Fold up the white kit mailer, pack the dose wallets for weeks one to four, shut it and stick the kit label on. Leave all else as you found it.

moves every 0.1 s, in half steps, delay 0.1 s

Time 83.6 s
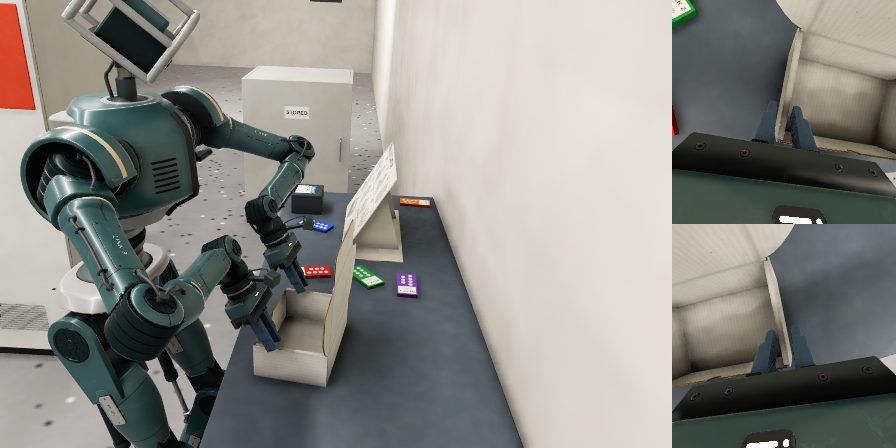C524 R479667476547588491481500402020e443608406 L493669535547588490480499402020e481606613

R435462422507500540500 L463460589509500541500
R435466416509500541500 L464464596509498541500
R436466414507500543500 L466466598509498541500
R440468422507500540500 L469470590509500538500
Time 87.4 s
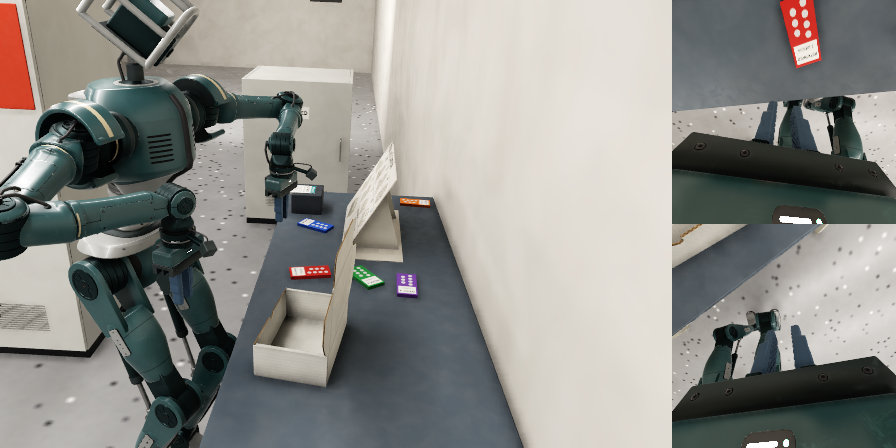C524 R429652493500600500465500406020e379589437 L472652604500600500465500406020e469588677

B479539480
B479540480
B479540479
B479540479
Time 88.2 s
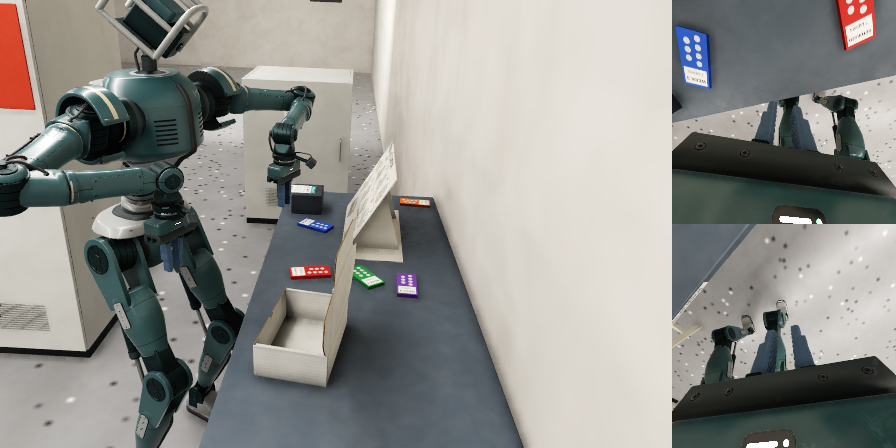C524 R415652527500600500453500412020e358589478 L472652632500600500453500412020e478588704

B478541479
B478541479
B478541478
B479541479
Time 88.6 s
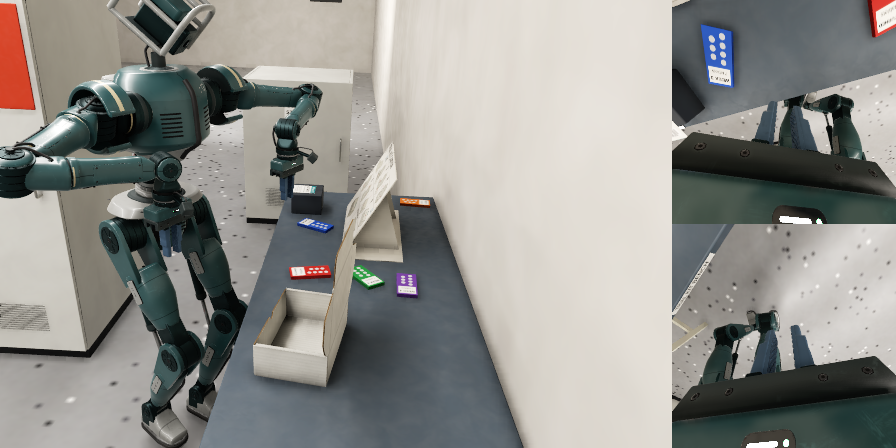C524 R410652545500600500448500415020e350589500 L473652646500600500448500415020e483588717

B479540479
B479539480
B479538480
B480537481
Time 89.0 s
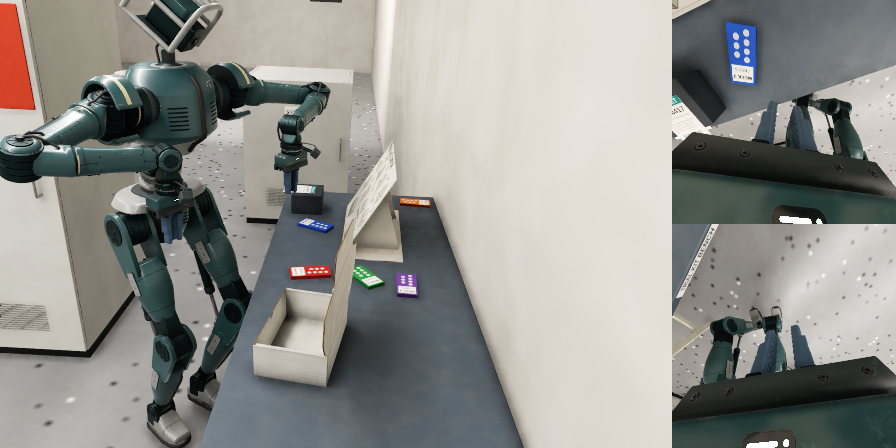C524 R406652563500600500442500418020e343589521 L475652659500600500442500418020e490588730

B481536481
B482535481
B482534482
B482533483
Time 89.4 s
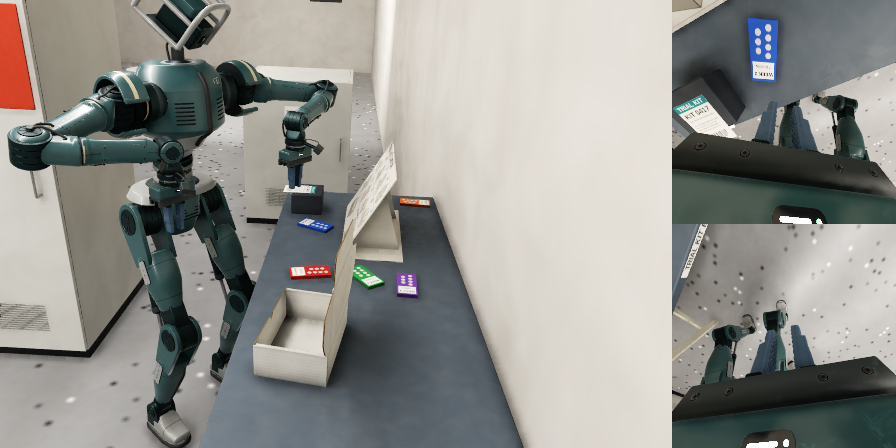C524 R403652577500600500438500421020e338589541 L477652670500600500438500421020e497588741

B483532484
B484530485
B485528485
B486526486
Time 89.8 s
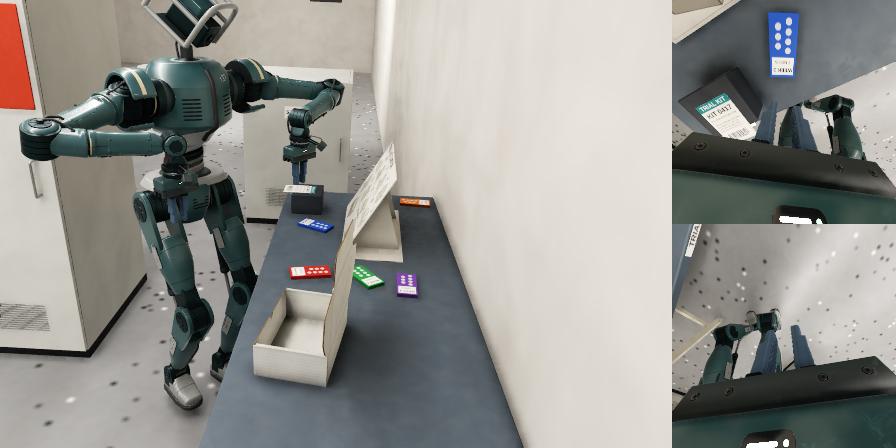C524 R401652593500600500434500425020e334589559 L480652682500600500434500425020e503588751

B487524487
B487523488
B488521489
B490519490
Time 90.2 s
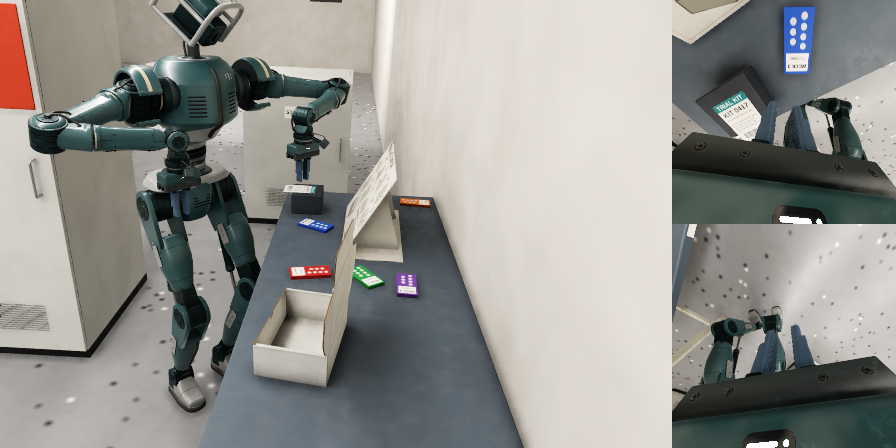C524 R400652604500600500431500427020e332589573 L483652690500600500431500427020e508588758

B491517491
B492515492
B493513493
B494511494
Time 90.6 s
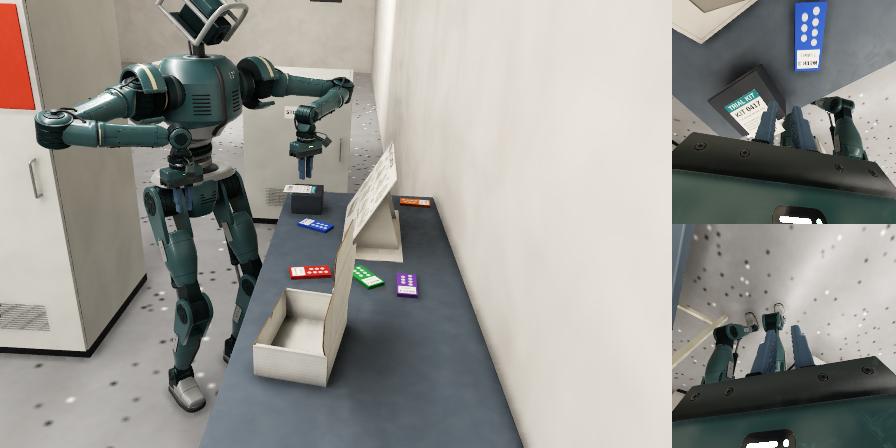C524 R400652612500600500429500429020e331589583 L484652695500600500429500429020e512588763

B495509496
B496506497
B497504498
hold
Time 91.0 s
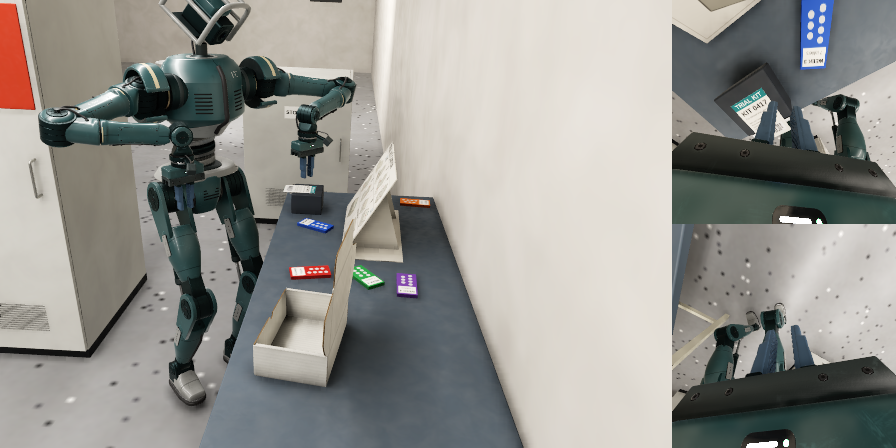C524 R400652615500600500429500430020e330589588 L485652698500600500429500430020e514588766

hold
hold
R543506531497496497540 L500446500499494499540
R586510562495492494540 L501394501499490496540
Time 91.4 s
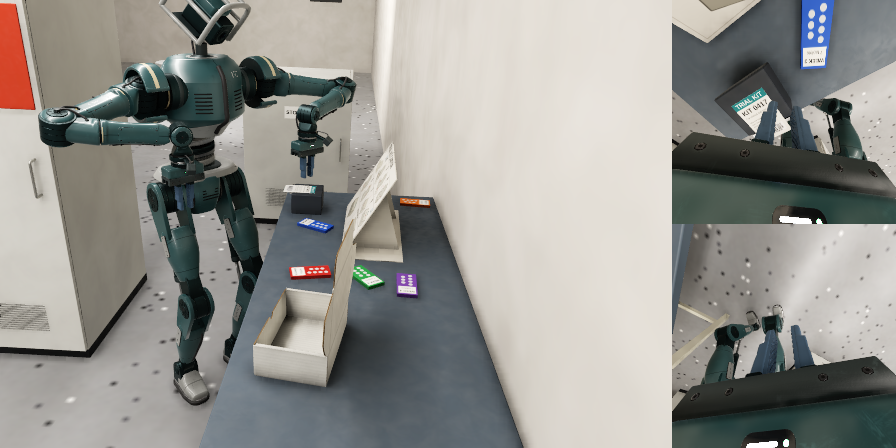C524 R400652616500600500429500430021e330589589 L485651698500600500429500430020e514588766

R604512575495490494540 L504372502499488496540
R602512574496492493539 L506374500499486496538
R602512574495492491500 L517376506500486494500
R602512574495490491500 L533386515500486494500
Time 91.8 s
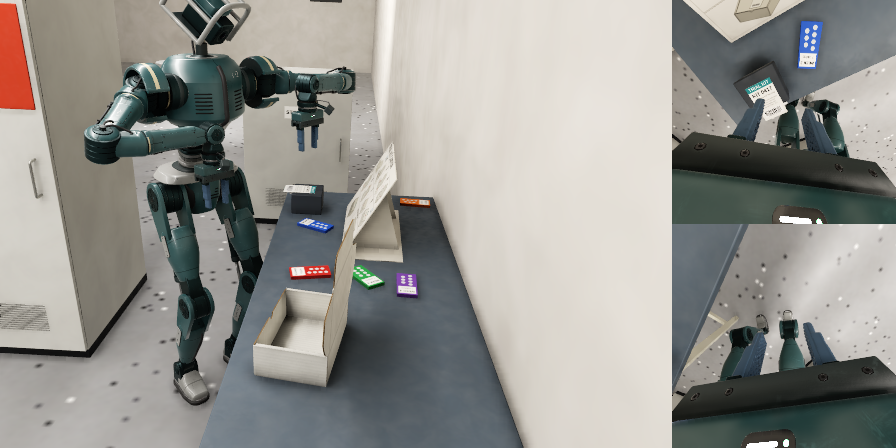C524 R422654631505600496433500425056e359597585 L486624698504600498436501423056e514580767

R604512575495490491500 L567412528499486496500
R601512575496490493500 L596444541499486496500
R601512575496490493500 L613474547499486496500
R602512574495490491500 L617492549499488496500
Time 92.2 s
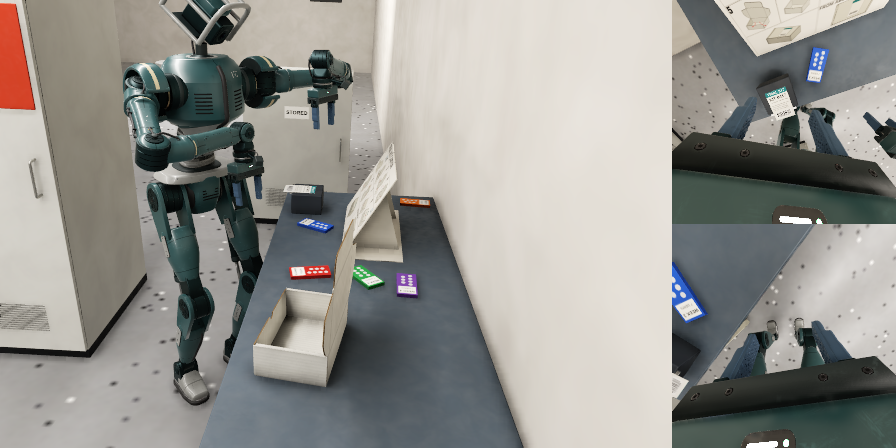C524 R444657647510599493439501421073e388603592 L502608705507600497444502417072e511576775

R602512571495492491500 L620500549497488494500
R602510571495492491500 L621500551497486494500
R602510574495490491500 L621500551499486493500
R602512571495490491500 L621502551499486493500
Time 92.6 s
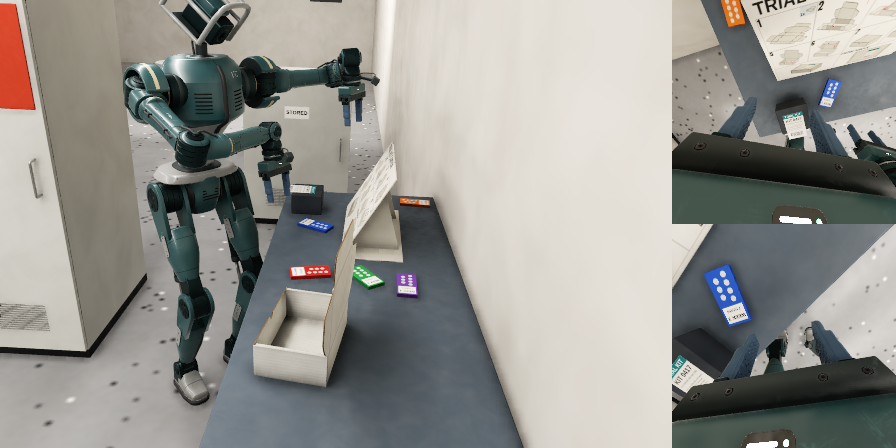C524 R463659661515598490443500418073e410605607 L524607714510599496451501413072e505577785

R602512571495490491500 L621502551499488493500
R594510565496490493500 L621502551497488494500
R560506540497494494500 L620500549497486494500
R522502512 L620502549499486493500e515494478
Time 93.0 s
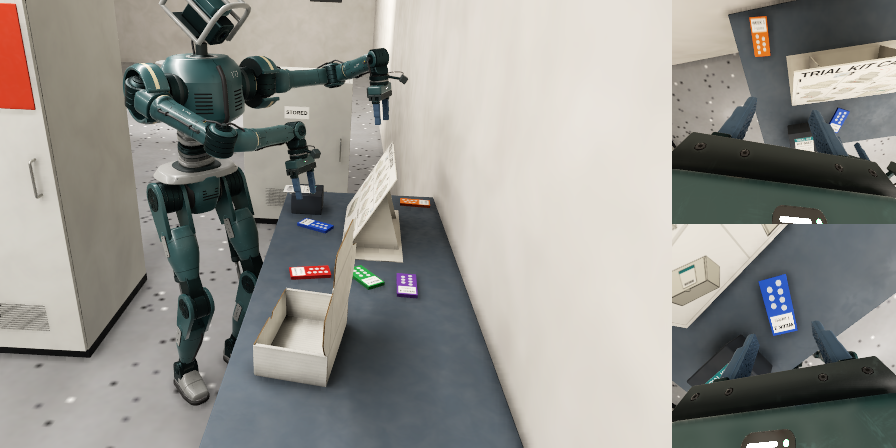C524 R485662676521597487449499414073e425604626 L550607725513599496459502409072e504578786

Re499504499 L619510548499488493500e519492474
L615524546499486493500
L594558538499486493500
L566594526499488493500
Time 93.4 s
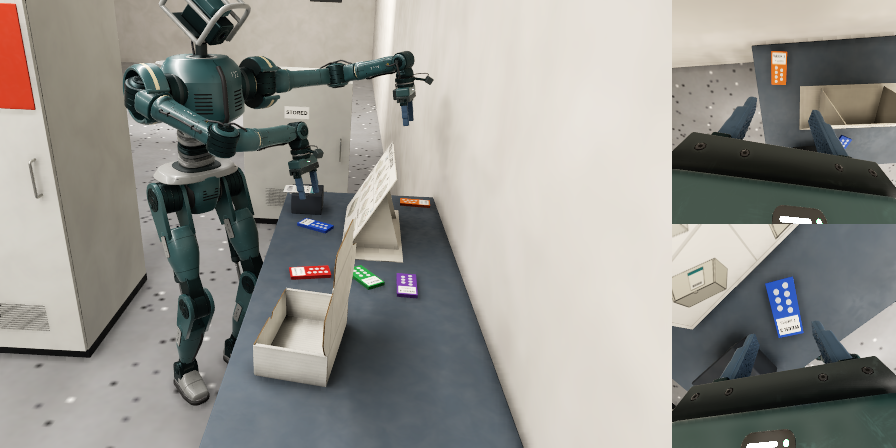C524 R488662678522597487450500413073e427604629 L577611736518598495470501405072e508577781

L535618514499488493500
L513628505497486494500
L501632501497486494500
L499634499497486494500
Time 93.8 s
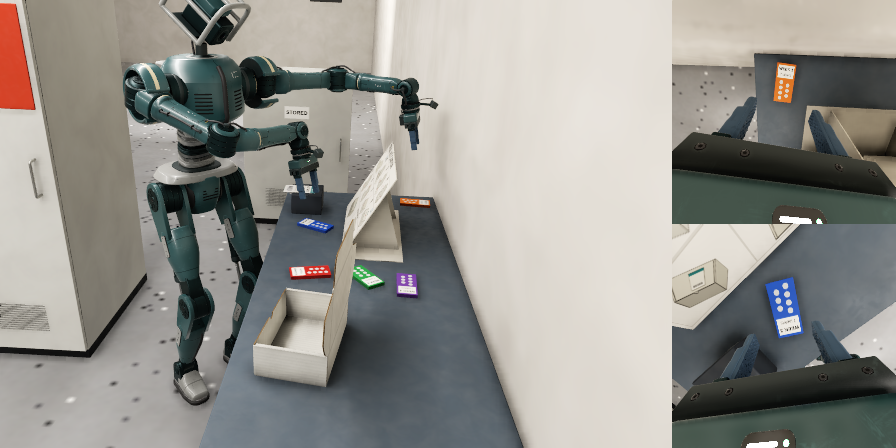C524 R488662678522597487450500413073e427604629 L584636739522598496480501402072e508581780

L497632497497488494500
L496624498497488497500
L497578500497492497500
hold
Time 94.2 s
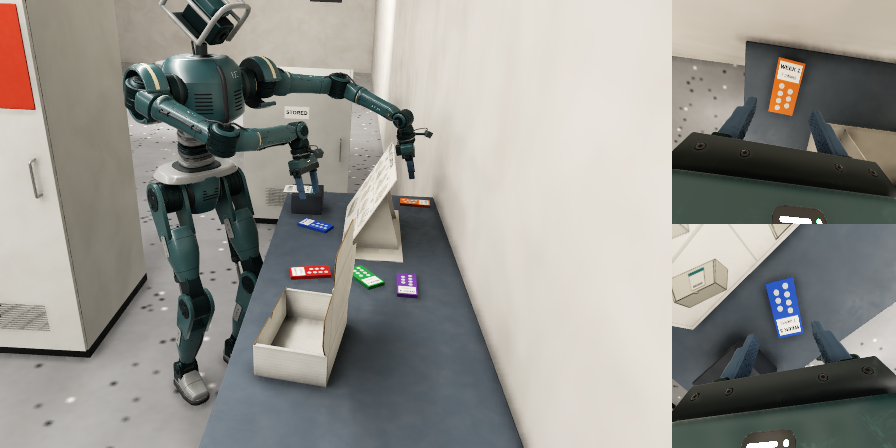C524 R488662678522597487450500413073e427604629 L584662739525597497489500401072e509586778

hold
hold
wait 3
R501498499 L501500499
hold
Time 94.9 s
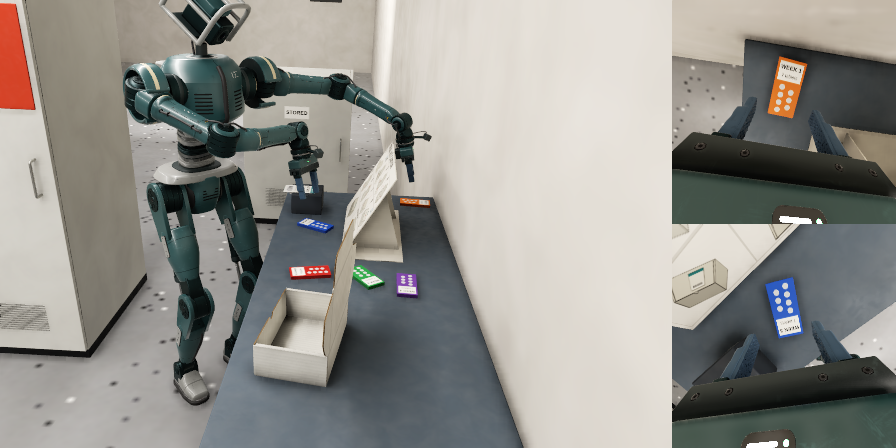C524 R488662678522597487450500413073e427604629 L584663739526597497489500401072e509587778

hold
hold
R509542492 L506542495500502500500
R519584485500498500500 L513584488500504500500
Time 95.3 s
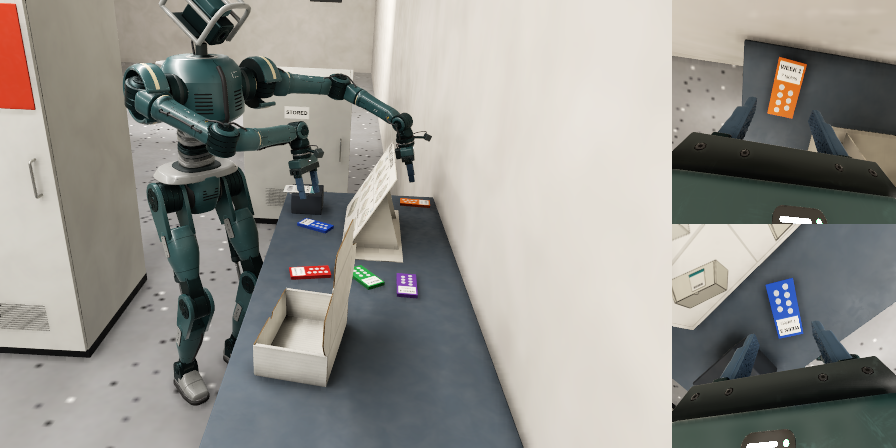C524 R488662678523597487450500413073e427604629 L584664739526596497489500401072e509587778

R525604482 L519602488
R523596487 L521594494500502500500
R516570491 L516570499
R509544495 L511542500
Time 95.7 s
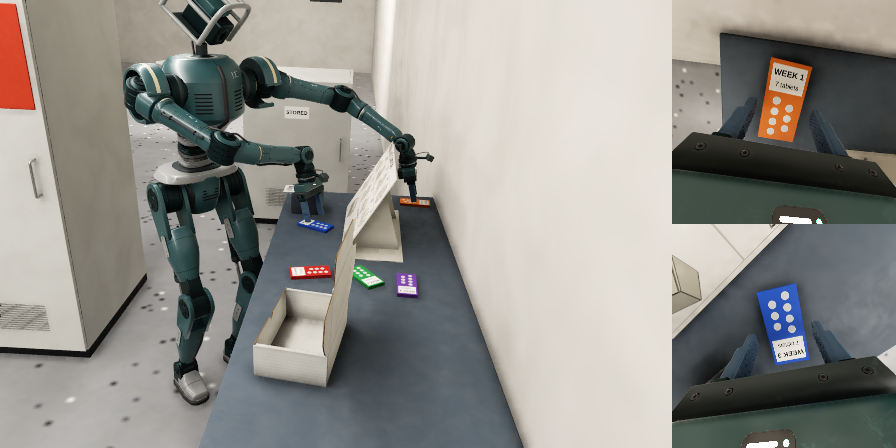C524 R493683674522597487450500413073e426611633 L588684737525597496487500401072e512596767

R504518499 L506518500
R501506499
hold
R500500500500500500471 L500500500500500500472
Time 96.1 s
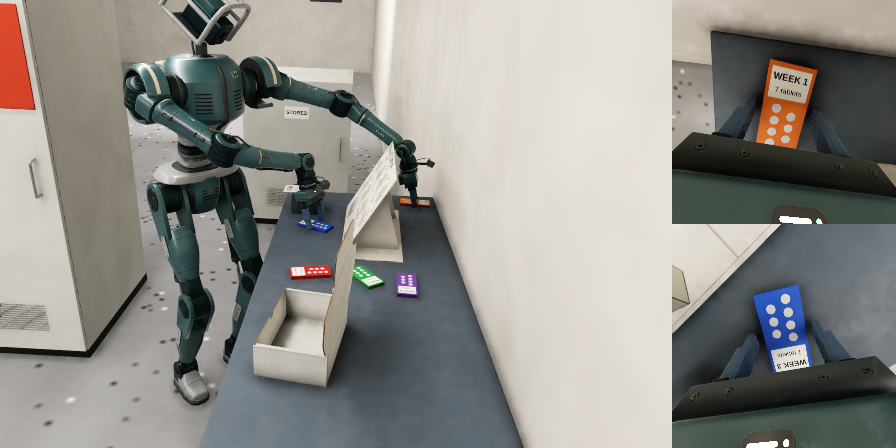C524 R494687674522597487451500413073e425613636 L589688737526597496487500401072e513600763

R500500500
hold
hold
hold
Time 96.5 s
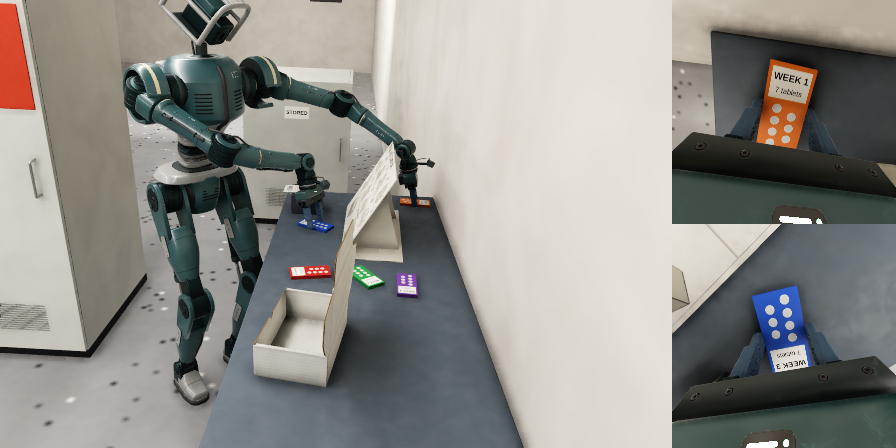C524 R494687674522597487451500413055e425614636 L589688737526597496487500401055e513600763

hold
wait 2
R488450508e498486480 L487448501e497458535
R476402512 L473396503
R463384507 L469370507
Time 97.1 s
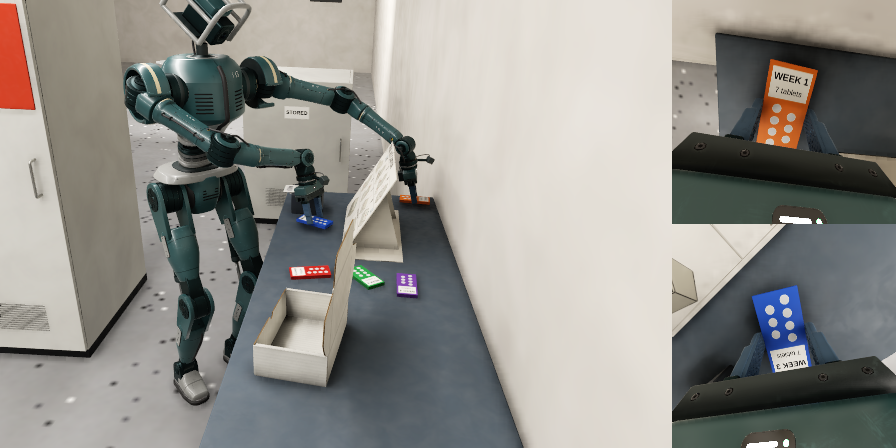C524 R492680675523597487451500413055e425613634 L588680737526596496487500401055e513597766

R451394497 L474372505
R433424472501502504500 L484372504
R414454446503504506500e453490418 L491370503501500501500
R403474432505508506500 L496368501
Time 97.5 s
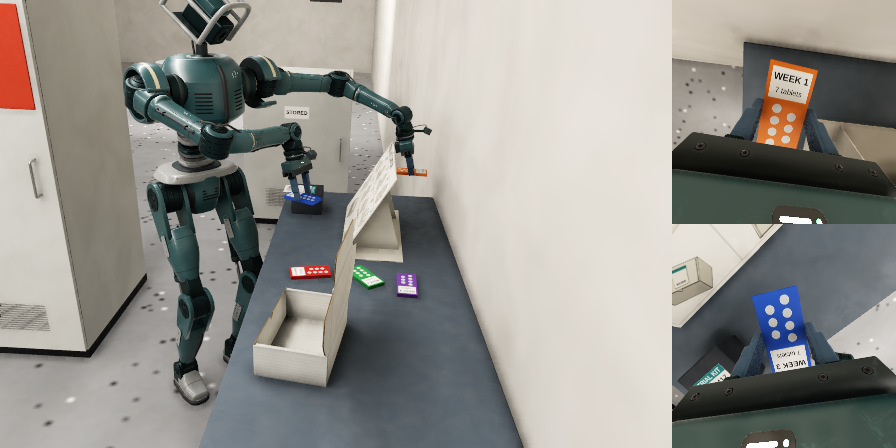C524 R480661671522597488450500413055e423604622 L583653738526597496487499401055e508585780

R400486429505510509500 L500370500
R399490427505510509500 L501372501501506501500
R399490427505510509500 L497374500503512503500
R400490426505510509500 L478380491504514504500
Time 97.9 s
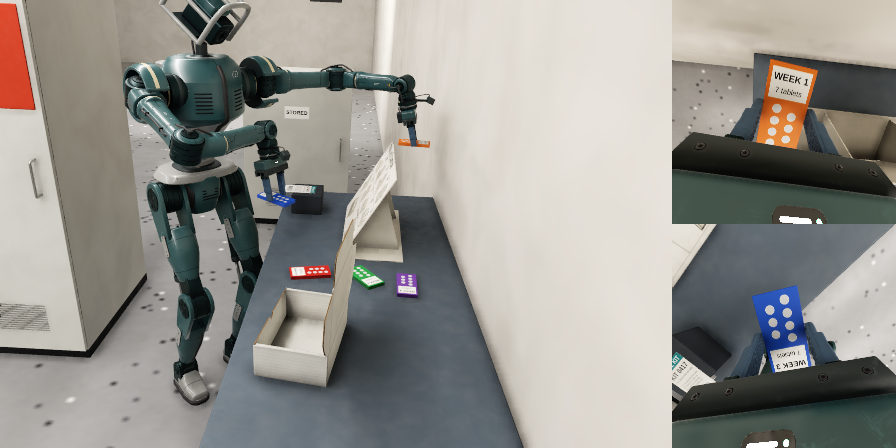C524 R461658658518598490445501416055e407603603 L582629738525597496485500401055e507580782

R400490426507510510500 L453396479505514506500
R400490426507510510500 L420436465503514506500
R399488427505510509500 L397474454503514506500
R399488427505512509500 L383496451504514507500
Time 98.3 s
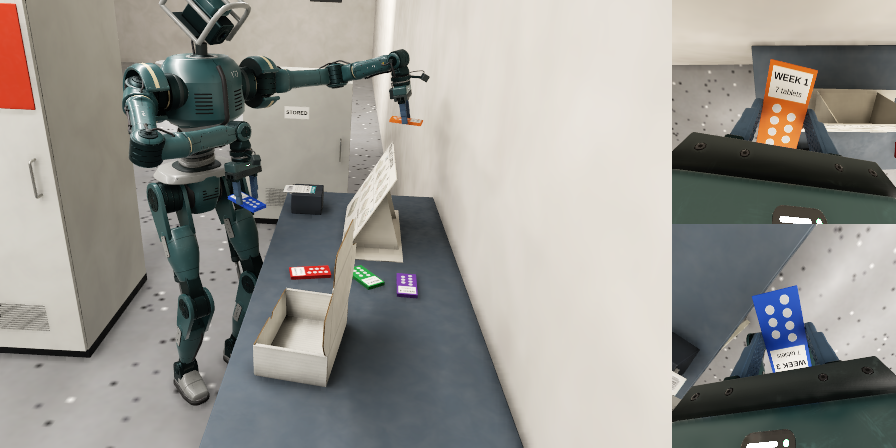C524 R438655641511599494439502421055e385600590 L569607732521598496473501404055e507578782

R400490426505510509500 L379502449503516509500
R400490426505510509500 L379504449501516507500
R399488425505510509500 L379502449501514507500
R400488426505510509500 L379502449503514509500
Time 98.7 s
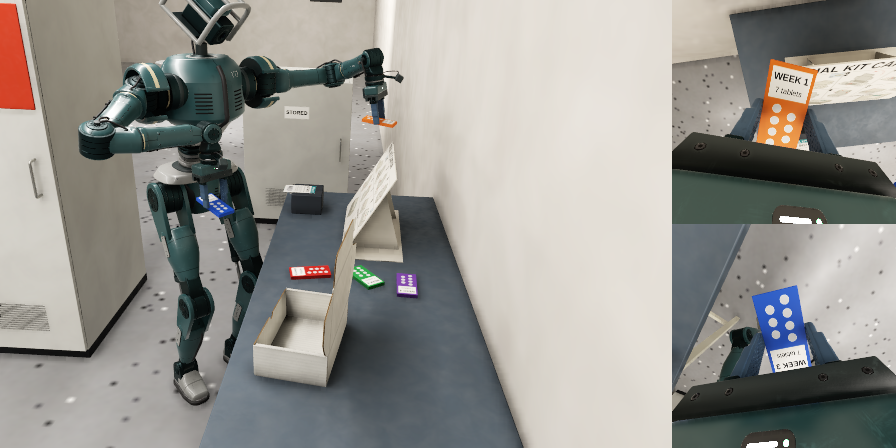C524 R416653625505600497433501426055e356595584 L544607722517598496463502407055e503578787

R406490432505510509500 L379504447503514509500
R442494459 L380504448503514509500e516492476
Re479488506 L379504449503516509500e522488468
R499502499 L380504451503516509500e528490454
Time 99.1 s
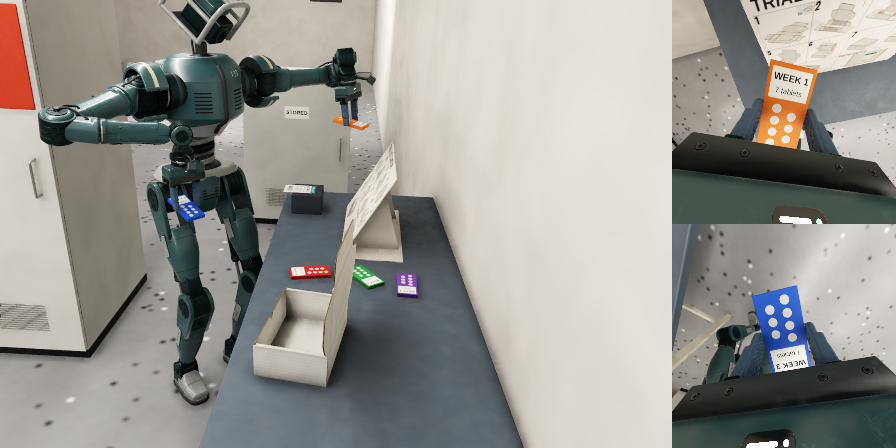C524 R401651614501600500429501430055e330588589 L522607712513599496454503411055e505577784

L381506450503514509500e534492440
L383516451503514509500e535488432
L391538454501514507500
L423574468501514507500
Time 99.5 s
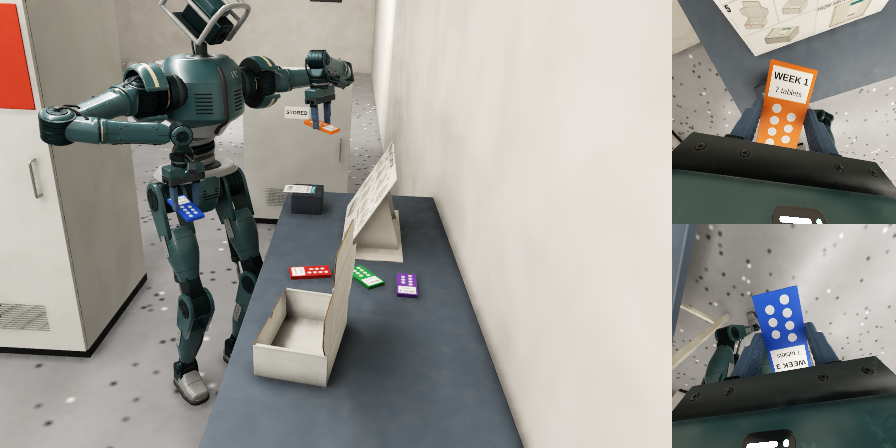C524 R400651614500600500429500429055e330588589 L497608702509600497444503417055e512575772

L458608485503516509500
L482626495501516510500
L492630500501514507500
L494628500501514507500
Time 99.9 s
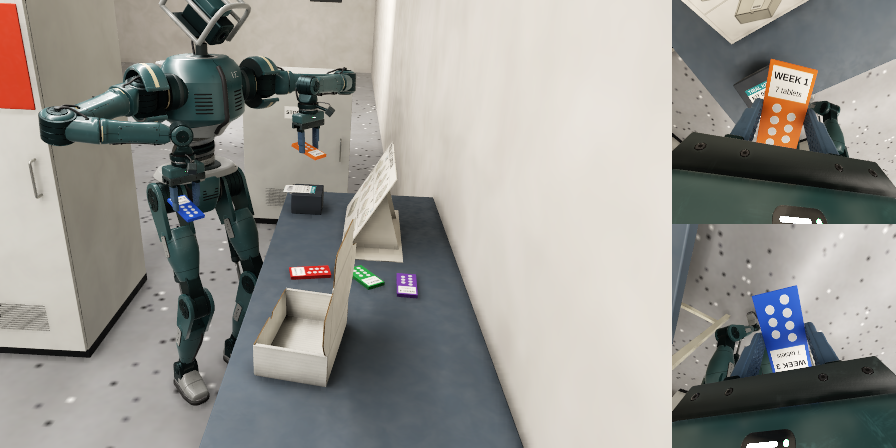C524 R401651614500600500429500429055e330588589 L487632697503600499435501424055e515581766

R500500500 L494620500501514507500e497536500
L497576500
L497526500
L499502501500502500500
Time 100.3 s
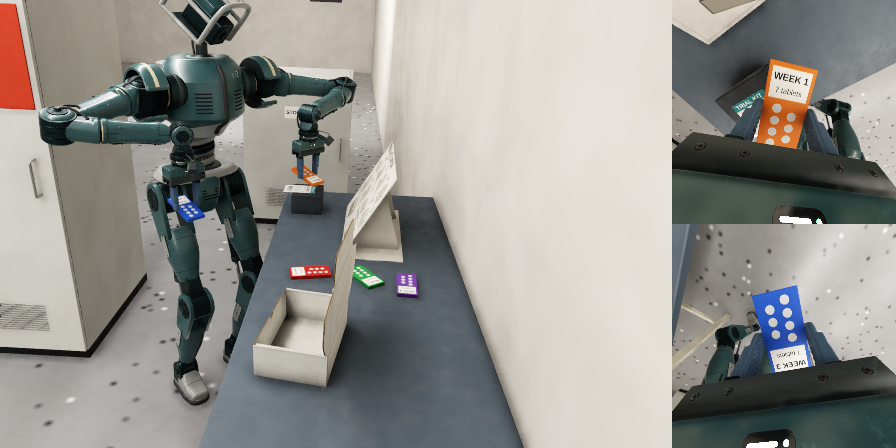C524 R401651614500600500429500429055e330588589 L486652697500600500429500429055e514588766

L500500500
L500500500500500500500
hold
hold
B501499501
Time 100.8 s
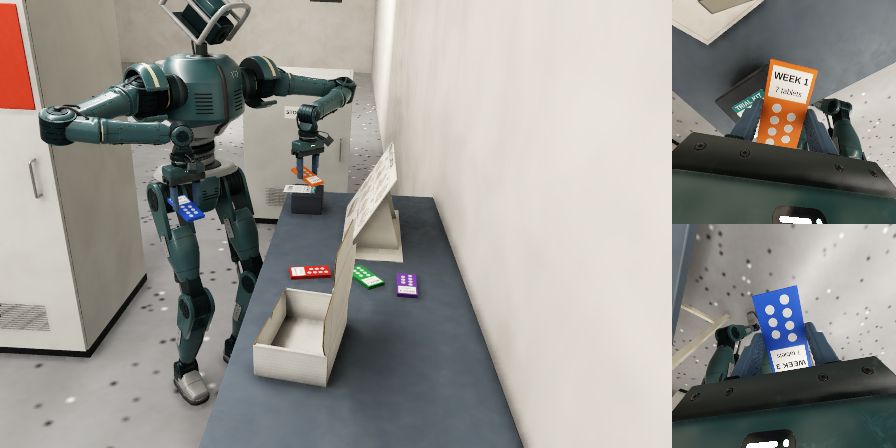C524 R401651614500600500429500429055e331588589 L486652697500600500429500430055e514588766

B502497502
B503494503
B505492504
B507490505
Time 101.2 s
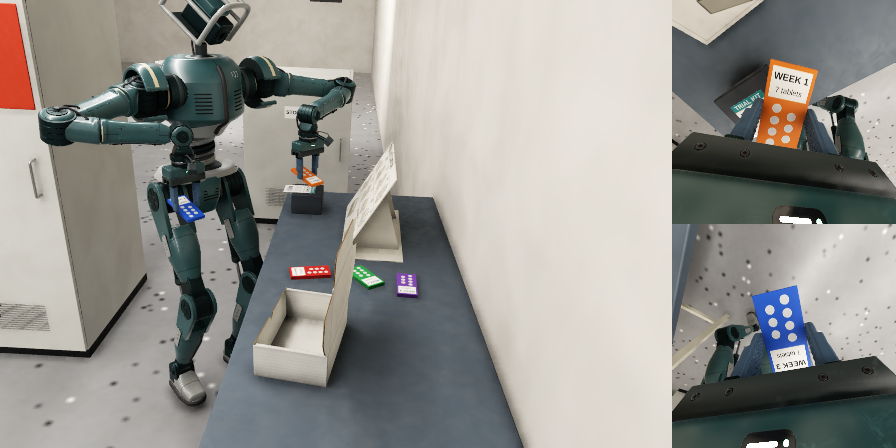C524 R401651613500600500429500429055e331588587 L486652696500600500429500430055e514588765

B508488506
B509485507
B511483508
B512481510
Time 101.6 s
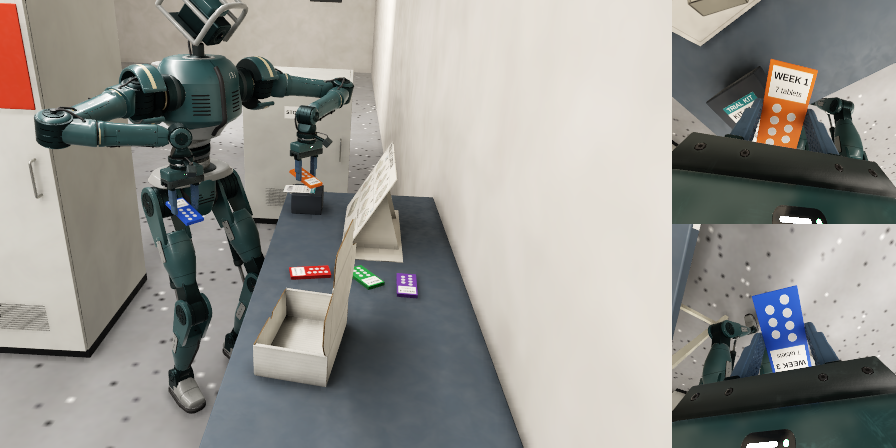C524 R401651608500600500431500428055e332588580 L485652693500600500430500428055e511588761

B514479511
B515477512
B516475513
B517474514
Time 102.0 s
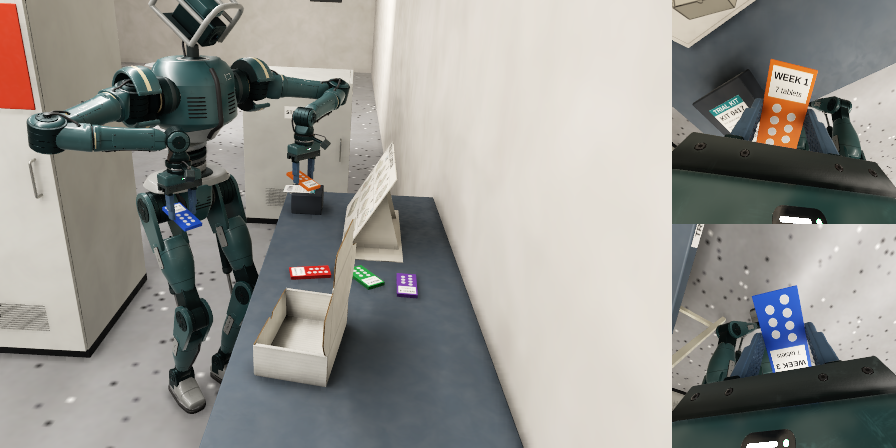C524 R402651597500600500433500426055e334588568 L483652685500600500433500426055e507588755

B519472514
B520470515
B520469516
B521467517
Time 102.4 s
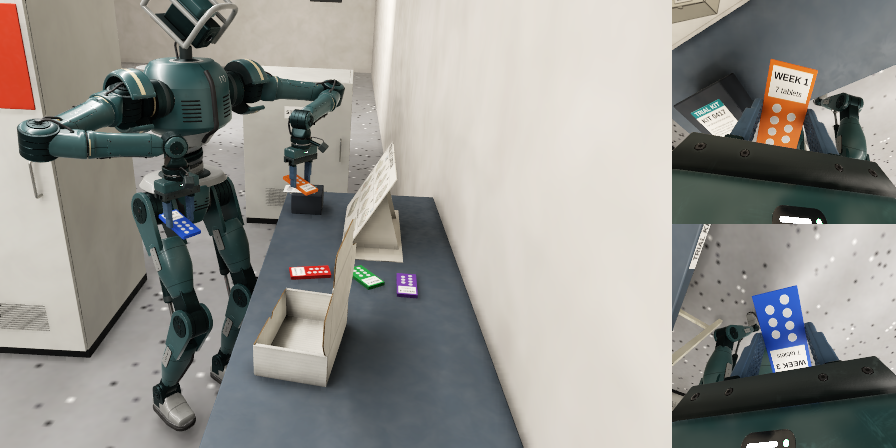C524 R404651583500600500436500423055e337588551 L481652674500600500436500423055e502588745

B523466517
B524465518
B524464519
B524463520
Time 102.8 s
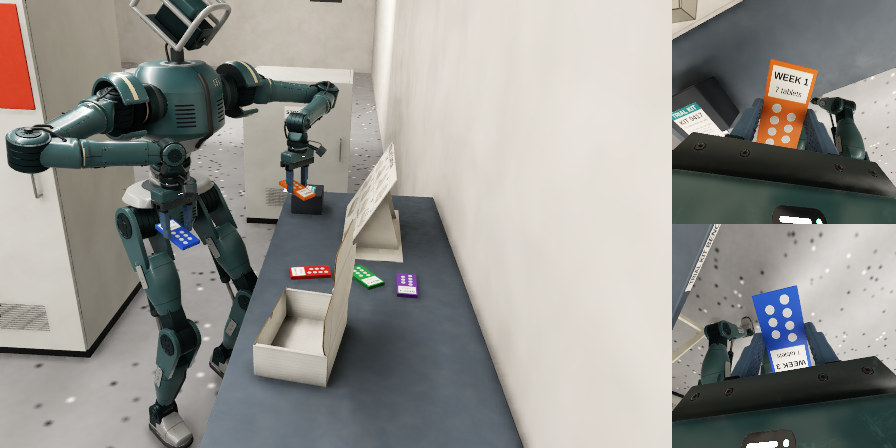C524 R407651567500600500440500420055e342588531 L479652662500600500440500420055e497588734

B525462520
B526461520
B526460520
B526460520
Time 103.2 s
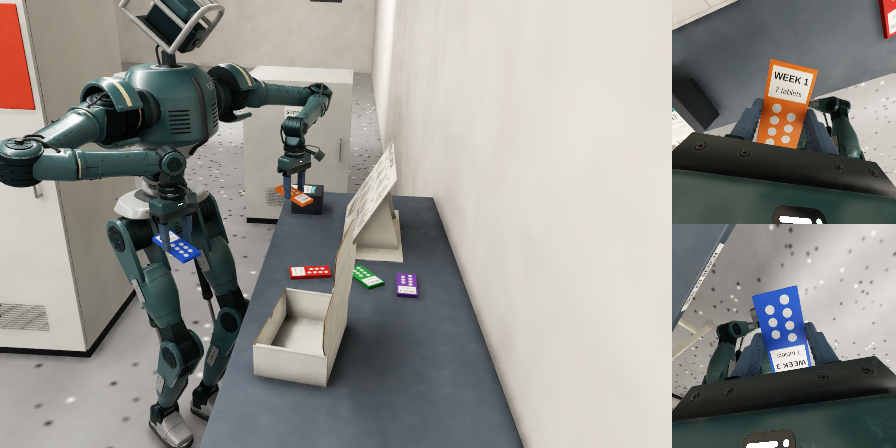C524 R412651549500600500445500416055e349588509 L478652648500600500445500417055e491588721

L500500500 B527460521
B527460521
B527460521
B527460521
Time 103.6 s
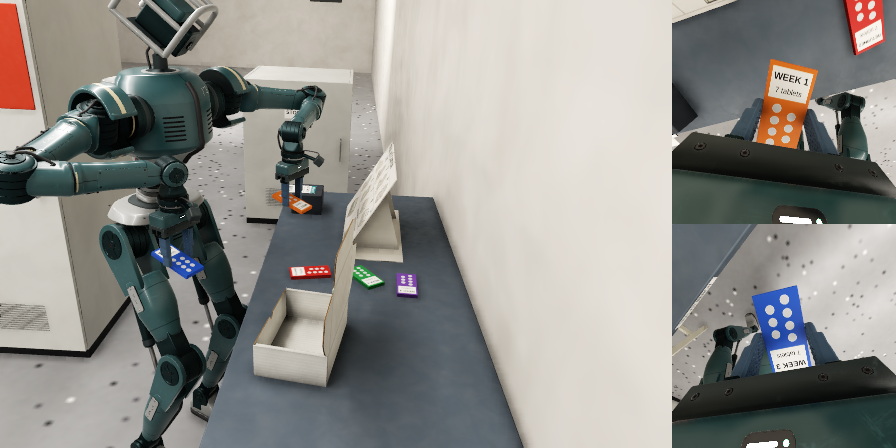C524 R418651530500600500451500413055e357588487 L478652633500600500450500413055e486588707

B527460521
B526460520
B526461520
B525462520
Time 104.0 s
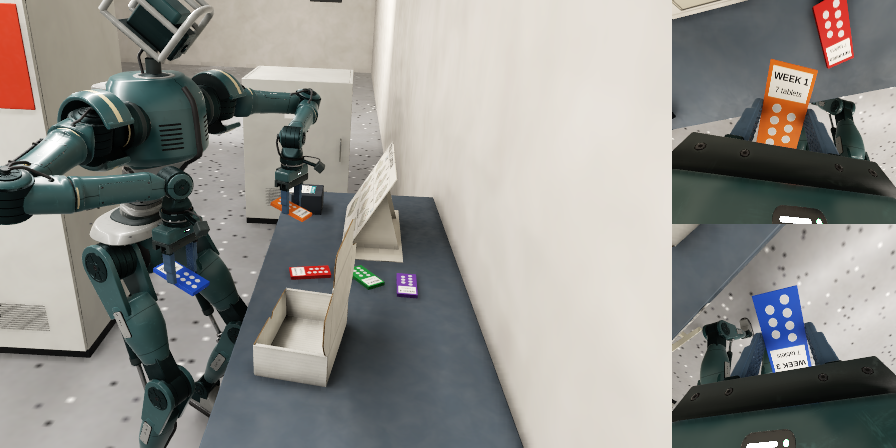C524 R425651512500600500456500410055e367588465 L478652618500600500456500410055e482588692

B525462520
B525463519
B524464518
B523465518
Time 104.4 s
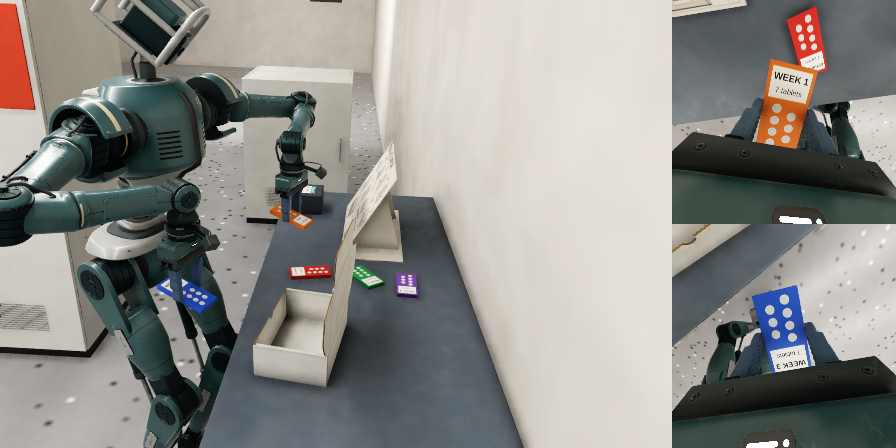C524 R433651495500600500462500408055e378588444 L480652604500600500461500408055e479588678

B522466518
B521467517
B520469516
B520470515
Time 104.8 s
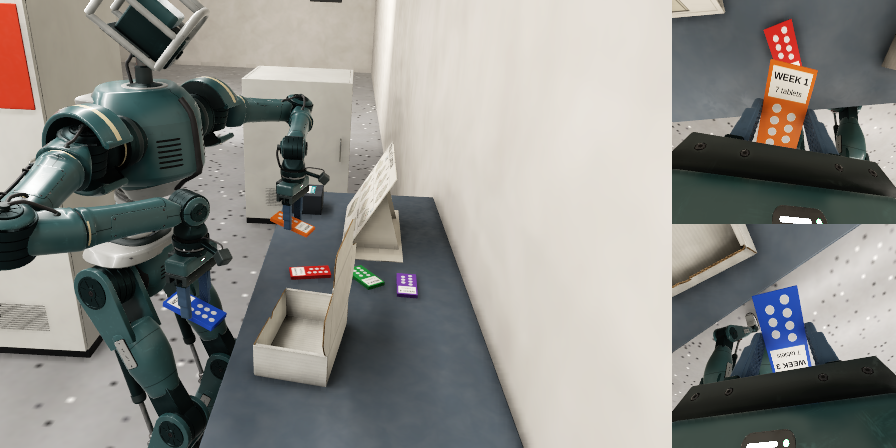C524 R439651482500600500466500406055e388588427 L481652593500600500465500406055e477588666

B519472514
B517474513
B516476513
B515478512
